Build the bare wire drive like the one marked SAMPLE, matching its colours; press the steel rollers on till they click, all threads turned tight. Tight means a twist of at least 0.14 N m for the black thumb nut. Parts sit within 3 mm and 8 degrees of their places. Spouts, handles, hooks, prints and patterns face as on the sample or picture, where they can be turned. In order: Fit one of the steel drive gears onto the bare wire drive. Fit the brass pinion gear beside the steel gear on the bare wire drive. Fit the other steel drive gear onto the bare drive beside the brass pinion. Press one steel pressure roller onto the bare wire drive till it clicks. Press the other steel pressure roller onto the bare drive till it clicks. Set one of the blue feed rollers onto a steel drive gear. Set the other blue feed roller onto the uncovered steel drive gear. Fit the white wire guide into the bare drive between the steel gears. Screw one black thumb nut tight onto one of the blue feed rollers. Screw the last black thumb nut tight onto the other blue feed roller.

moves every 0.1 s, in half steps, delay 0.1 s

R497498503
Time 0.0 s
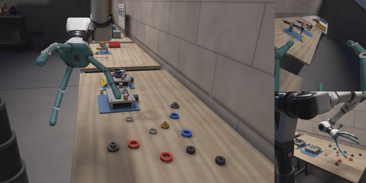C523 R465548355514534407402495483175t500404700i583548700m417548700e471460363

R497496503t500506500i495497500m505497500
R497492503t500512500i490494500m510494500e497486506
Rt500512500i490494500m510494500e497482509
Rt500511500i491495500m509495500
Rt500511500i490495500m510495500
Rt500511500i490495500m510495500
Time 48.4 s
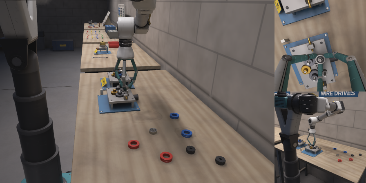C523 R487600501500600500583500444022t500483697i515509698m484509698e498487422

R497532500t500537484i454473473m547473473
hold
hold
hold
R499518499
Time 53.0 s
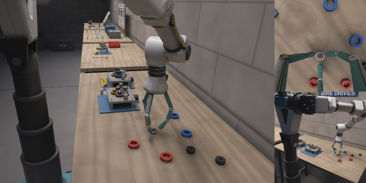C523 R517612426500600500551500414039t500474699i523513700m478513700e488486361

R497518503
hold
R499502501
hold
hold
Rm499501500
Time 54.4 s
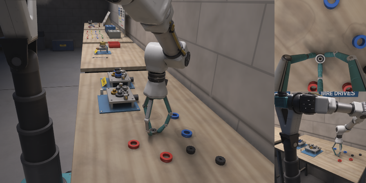C523 R517614427500600500552500414028t500481700i518510700m482510700e488488362

Rt500503499i496498499m504498499
Rt500508497i489494496m511494496
Rt500514495i483490493m516491493
Rt500514495i482490493m517490493
R496490502t500513496
R496476502
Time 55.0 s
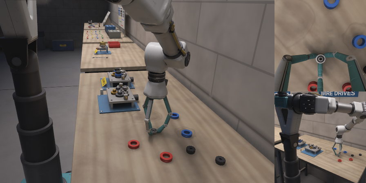C523 R517614427500600500552500414024t500483698i517510699m484509699e488488362

R493452510i483489493
R487426526500502500500m517491494e501456496
R475414553e509450511
R463416583
R449428608499502501500
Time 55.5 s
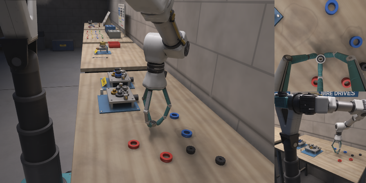C523 R515603431500600501551500414024t500483698i517510699m484509699e489480363

R442440624499504501500
R438450631
R438454634500504500500
R437456635500504500500e529484604
R436458634500504500500
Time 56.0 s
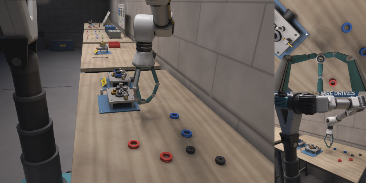C523 R505593453500600500549500413024t500483698i517510699m484509699e495477377

R437462632
R438472628
R446490614500502500500
R458516589
R470534559
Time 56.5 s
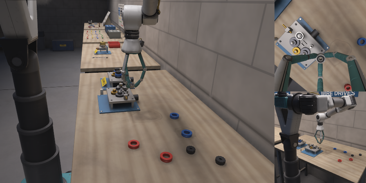C523 R493587479500600500548500412024t500483698i517510699m484509699e499475400

R484540532
R491532513
R496520504
R499508501501500499500
R499502501
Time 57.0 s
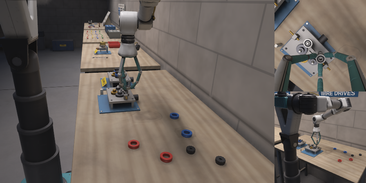C523 R490594486500600500547500412024t500483698i517510699m484509699e499481408

hold
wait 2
R496502504
R496504504
R496508504
R496510504
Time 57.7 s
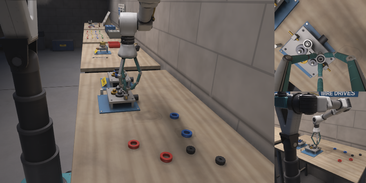C523 R490595486500600500547500412024t500483698i517510699m484509699e499481408

R496512502t500511497i482489493
R496512502
R499512501
R499512501
R499512501
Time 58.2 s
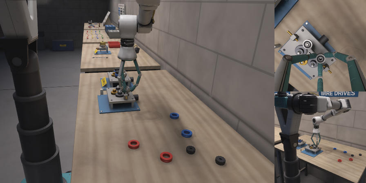C523 R490597486500600500547500412024t500482699i517509699m484509699e499483409

R497512503e500502503
hold
hold
R499500501
hold
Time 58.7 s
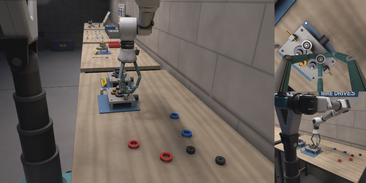C523 R490599486500600500547500412024t500482699i517509699m484509699e499483409

hold
Rt500522492i470482486m529484487
Rt500535485i455474474m544475476
R499506501t500538483i452472470m547473472
R497512500i451472470
R497516500t500536484i452471470m547474472
R497522500i453471471
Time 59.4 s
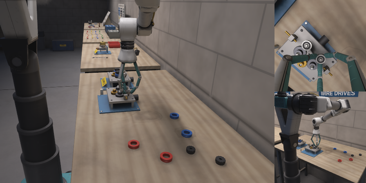C523 R490600487500600500547500412022t500484698i516510698m484508698e499484410

R497528500i453470471
R497530500t500537483i453472472
R499530499
R499528499
hold
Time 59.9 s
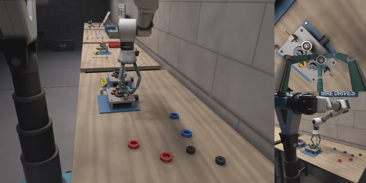C523 R489601487500600501547500412022t500485697i515511698m484509698e499484410

hold
R499518499
R499508499
R499498499
R499492499
R499492499
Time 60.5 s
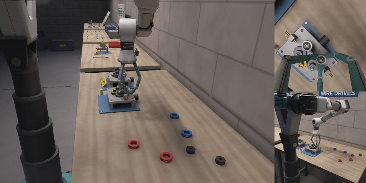C523 R489600487500600500547500412022t500485697i516511698m484508698e499484410

R499492499
hold
hold
R499492499t500528489i463477482m537480482
R499488499t500510497i487492496m513493496
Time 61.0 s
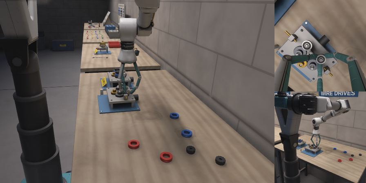C523 R489600487500600500547500412022t500485697i516511699m484508698e499484409

R500476500t500499500i500501500m499500500
R500462500501502499500i501501500m499501500
R501440496512504487500t500500499i501501499m499501499
R507428487523508475500t500499499i502501499m499501499
R527436474531512463500t500495501i504501500m496503500
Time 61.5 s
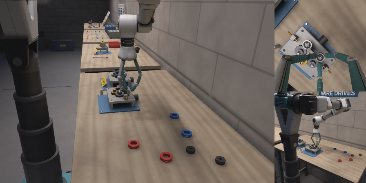C523 R490594486503600503546501411026t500483697i517512699m482509698e499478405

R551452460534518461500t500494502m496503501
R577480446535524459500t500495502i503500501
R595504439531530461500t500497501
R607522435526532469500t500498501e486524413
R612530435516534480500e488528431
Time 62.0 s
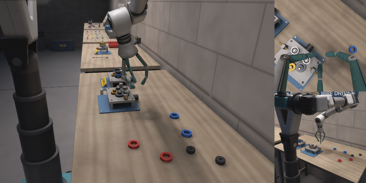C523 R505588478531592522534511407036t500476699i522513699m478512699e497474386

R618532438506534497500m500501500e491518454
R622532439495534514500
R624534440487534532500
R621538446483532542500
R606542457480526547500
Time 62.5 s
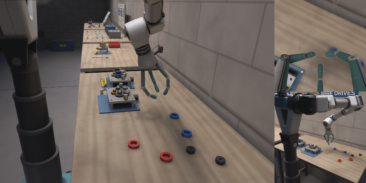C523 R529595464531594514511511401037t500475700i522513699m478513699e496478382

R585544467482520549500
R556542481486514544500
R532534492490508534500
R513522498494504521500
hold
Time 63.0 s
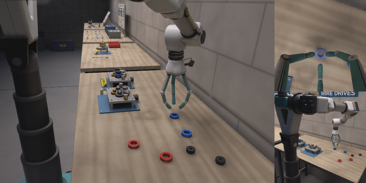C523 R542604458503600501497501400037t500475700i522513699m478513699e498489391

hold
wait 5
R497498503
hold
hold
R497506503t500494500i505503500m495503500
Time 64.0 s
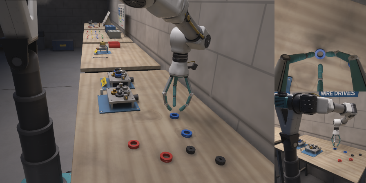C523 R542605458500600500496500400037t500475700i522513699m478513699e498490392

R499518501m494503500
R499534501t500495500
R499546501i502501500
R499542501
R496534502
